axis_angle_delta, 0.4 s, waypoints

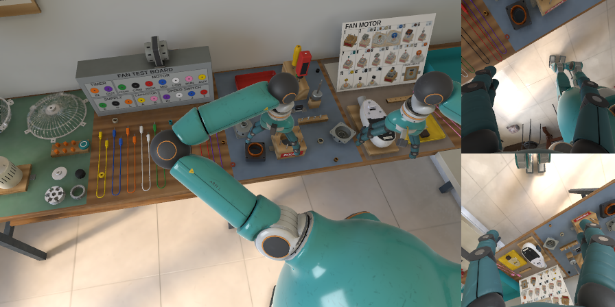R 371 26 345, 0 0 -100, 0 100 0, 126, tips 0 -75 146, 12 74 147, -12 74 147. L 286 332 315, 0 0 -100, 0 -100 0, 126, tips 0 75 145, 12 -74 147, -12 -74 147. Base. Camera -218 265 1068, 48 19 -85, 36 -93 -1

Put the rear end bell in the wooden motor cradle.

right position: 0.0 0.1 0.0; rotation: -0.94 -0.35 0.00 0.1
left position: 0.0 0.1 0.0; rotation: -0.96 -0.28 0.02 0.1
base: 0.8 7.1 0.2
